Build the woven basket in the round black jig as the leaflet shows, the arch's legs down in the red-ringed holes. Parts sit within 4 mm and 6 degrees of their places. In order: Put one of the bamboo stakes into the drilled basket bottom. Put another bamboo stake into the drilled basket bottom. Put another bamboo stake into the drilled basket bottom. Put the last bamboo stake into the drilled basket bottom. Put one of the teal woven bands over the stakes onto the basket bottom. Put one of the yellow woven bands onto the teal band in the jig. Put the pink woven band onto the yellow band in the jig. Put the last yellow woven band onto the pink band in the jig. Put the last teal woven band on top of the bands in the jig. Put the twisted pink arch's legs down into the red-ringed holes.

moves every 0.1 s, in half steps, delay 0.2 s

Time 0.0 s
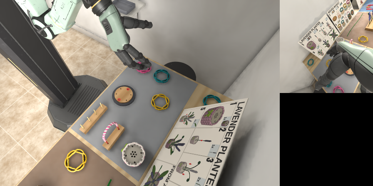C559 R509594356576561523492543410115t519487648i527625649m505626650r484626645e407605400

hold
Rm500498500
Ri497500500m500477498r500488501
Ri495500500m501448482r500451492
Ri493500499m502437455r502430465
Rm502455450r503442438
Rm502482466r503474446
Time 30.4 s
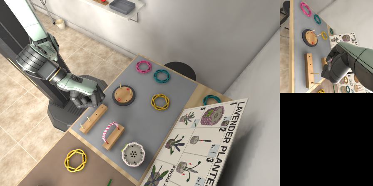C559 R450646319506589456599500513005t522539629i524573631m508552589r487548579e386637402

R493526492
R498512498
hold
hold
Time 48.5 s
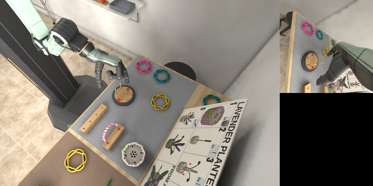C559 R473642351509588454598501521068t519497649i520615650m508553590r487548579e386641409

Re523530483
Re521526483
Re515520487
R500502500
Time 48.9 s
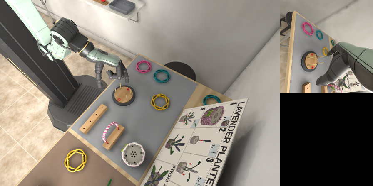C559 R473642351509588454598501521068t519497649i520615650m508553590r487548579e390647406

R500502500
hold
R500500500
hold
hold
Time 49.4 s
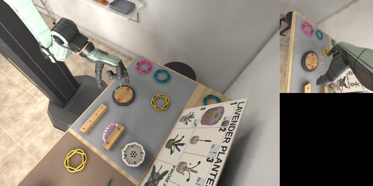C559 R473642351508588454598501521068t519497649i520615650m508553590r487548579e391648405

R510482499498498500500
R526466498
R556466495496494498500
R583472493496492498500
R597480492494490498500
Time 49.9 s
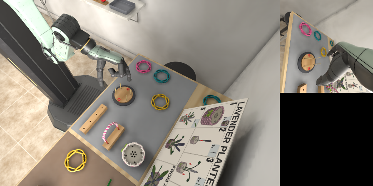C559 R480637350510587453597501523068t520497649i520615650m508553590r487548579e398647400

R601488492494490496500
R601496494494490494500
R601498492494488494500
R603500492492488494500
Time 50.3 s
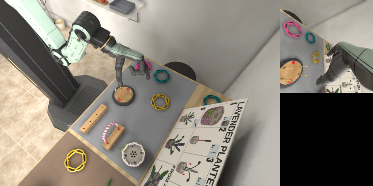C559 R502634348515585450595500530068t520497649i520615650m508553590r487548579e413642395

R603502492492488494500
R601502494494488494500
R601500492494488494500
R603500492492488494500
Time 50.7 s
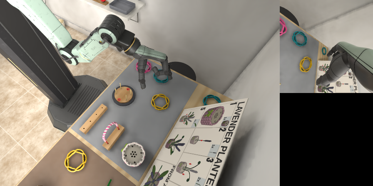C559 R525634347522582448593499538068t520497649i520615650m508553590r487548579e425637391

R603502492492490494500
R601502492494488494500
R601500492494488494500
R601504490492488494500
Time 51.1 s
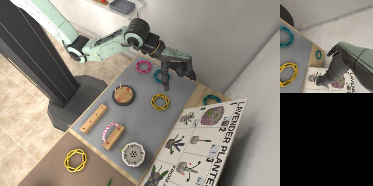C559 R547634345528579446589499545068t520497649i520615650m508553590r487548579e438628388

R599510492492488494500
R591522492494490494500
R583532493494490494500
R570544494496492496500
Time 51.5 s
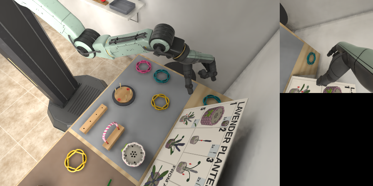C559 R569636343535576445585499552068t520497649i520615650m508553590r487548579e450617385

R556558495496494496500
R542568497496494496500
R528576496
R516572497
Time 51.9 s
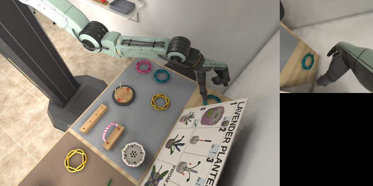C559 R583648342538574444583499556068t520497649i520615650m508553590r487548579e458608384

R504558498500498498500
R500536498
R498518498
hold
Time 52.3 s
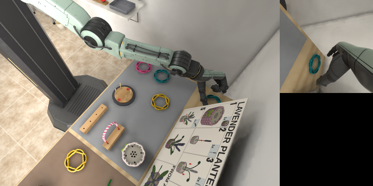C559 R585660341540573445582499557068t520497649i520615650m508553590r487548579e460605383

hold
hold
R502512500500498500500
R504526500
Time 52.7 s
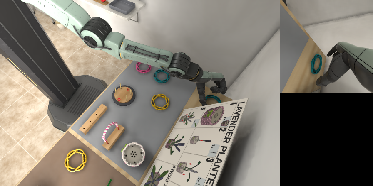C559 R585660341540573445582498557068t520497649i520615650m508553590r487548579e460605383

R504528498500498500500
R504526500e510486495
R502524500e510486495
R500520500e508484497
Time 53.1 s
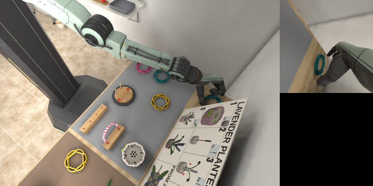C559 R586666341541573445581498558068t520497649i520615650m508553590r487548579e462601382

R500508500
hold
hold
R498500502t500503500i500496500
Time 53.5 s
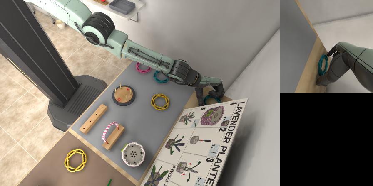C559 R586669341541573445581498558068t519497649i520615650m508553590r487548579e464599381

Rt500504500i500494500
Rt500504500
R498500500t500504500i500496500
Rt500504500
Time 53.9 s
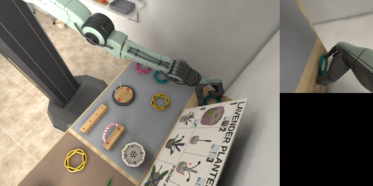C559 R586669341541573445581498558062t519500649i520610650m508553590r487548579e463600381

Ri500495500m500500499r500500499
Rt501506501i500492501m500499496r500500496
hold
R500498500t501506500m500500496r500500496
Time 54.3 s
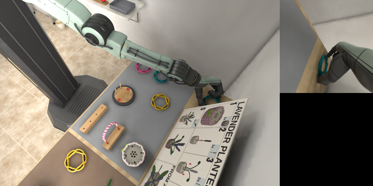C559 R586669341541573445581498558058t519503649i520606650m508552588r487548578e463600382

R500480500t500507500i500495500m500500496r500500497
R500458500t500507500m500500496r500500497
R494442502500498500500i501494500m500500496r500501497
R486436501t500504500i500496500m500500497
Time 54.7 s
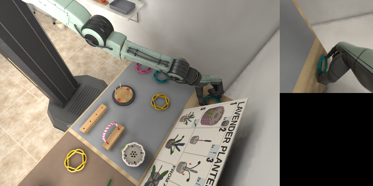C559 R586664341541573445581498558055t519504649i519605650m508552583r487548573e461603382

R476436501500498500500t500502500i500497500m500501498r500502499
R466440502500498500500t500501500i500499500m500501501r500501501
R450452505500496500500m500500503r500500502
R439460506500494500500t500501500m500500504r500499503
